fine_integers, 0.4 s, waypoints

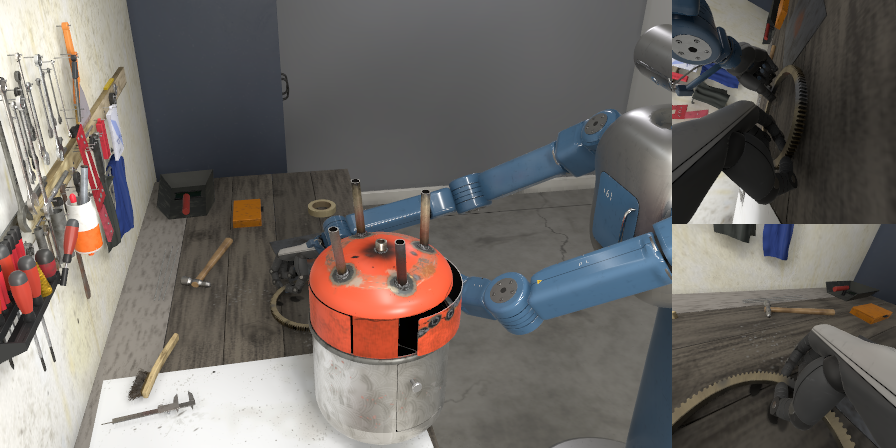R 961 -523 12, 34 29 -90, 69 -72 3, 5, tips 25 46 154, 26 80 157, 9 64 89, -15 61 80, -31 59 73. L 790 -336 17, 45 30 -84, -69 71 -11, 3, tips 25 -48 154, 28 -83 157, 9 -64 89, -14 -61 80, -31 -59 72. Camera 966 1281 1218, -9 -88 -47, -99 11 -3
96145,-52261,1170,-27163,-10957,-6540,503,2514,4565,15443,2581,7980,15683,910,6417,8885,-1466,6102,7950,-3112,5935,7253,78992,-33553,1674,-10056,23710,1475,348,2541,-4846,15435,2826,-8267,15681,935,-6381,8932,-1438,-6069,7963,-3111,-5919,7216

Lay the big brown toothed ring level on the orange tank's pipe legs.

96020,-52226,6396,-27140,-10993,-6558,0,2675,6519,14544,2988,6178,14599,914,6341,8943,-1506,6162,7902,-3049,5928,7268,78802,-33543,6900,-10009,23735,1415,0,2617,-6535,14602,2858,-6568,14665,937,-6408,8891,-1469,-6089,7949,-3030,-5863,7267
